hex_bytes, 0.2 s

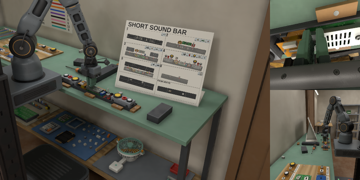R -205 652 1309, 0 100 0, 79 0 -62, 8. Base. Camera 695, 2 46 89, 100 -4 0

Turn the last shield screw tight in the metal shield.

8008158008017FF8C0F08800800800
